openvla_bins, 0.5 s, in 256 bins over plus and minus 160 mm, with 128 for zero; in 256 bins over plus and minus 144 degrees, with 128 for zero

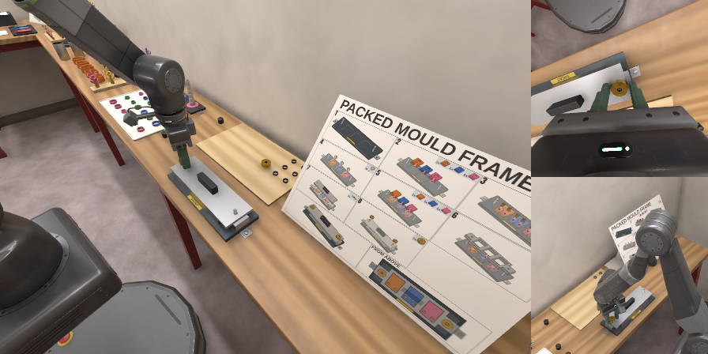R -223 -48 654, -2 72 69, -46 -62 63, 36. Camera 482, 2 -72 -69

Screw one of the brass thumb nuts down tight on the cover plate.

128 128 128 128 128 128 0
